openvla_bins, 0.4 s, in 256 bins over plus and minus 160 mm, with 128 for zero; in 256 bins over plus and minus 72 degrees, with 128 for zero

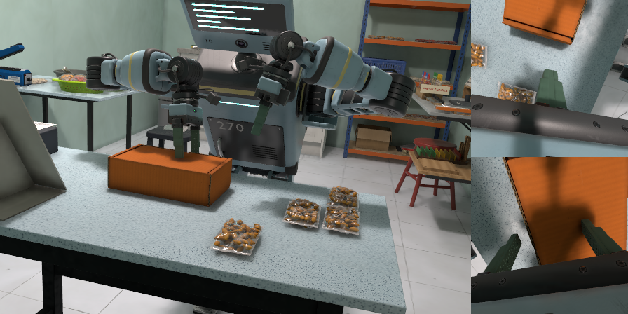R -122 -8 1162, 3 100 0, -28 1 -96, 96. L 51 -64 1104, -33 94 11, 21 -4 98, 0. Base. Camera 382, 8 -96 -26

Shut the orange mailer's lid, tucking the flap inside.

128 108 124 127 129 128 183 128 128 128 128 128 128 0 128 128 128
